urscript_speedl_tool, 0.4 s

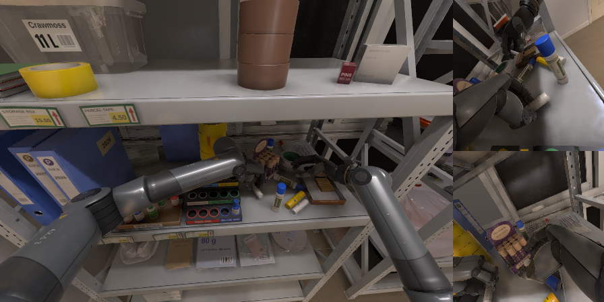R 265 432 485, -85 50 17, 20 1 98, 35, tips 17 21 124, 26 73 125, 6 73 124, -13 40 67. L 106 497 463, 3 100 1, -91 3 -41, 15, tips 17 -32 123, 25 -63 124, 6 -63 124, -13 -40 60. Base. Camera 1535, 0 58 81, 100 0 0

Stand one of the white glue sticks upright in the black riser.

speedl(in_tool([0.000, 0.000, 0.000, 0.00, 0.00, 0.00]), a=5) # right
rq_move(161) # right
set_thumb([0.000, 0.000, 0.000]) # right
set_index([0.000, 0.000, 0.000]) # right
set_middle([0.000, 0.000, 0.000]) # right
set_ring([0.000, 0.000, 0.000]) # right
speedl(in_tool([0.000, 0.000, -0.011, 0.00, 0.00, 0.00]), a=5) # left
rq_move(255) # left
set_thumb([0.000, 0.000, 0.000]) # left
set_index([0.000, 0.000, 0.000]) # left
set_middle([0.000, 0.000, 0.000]) # left
set_ring([0.000, -0.001, -0.002]) # left
set_base([0.000, 0.000, 0.000])
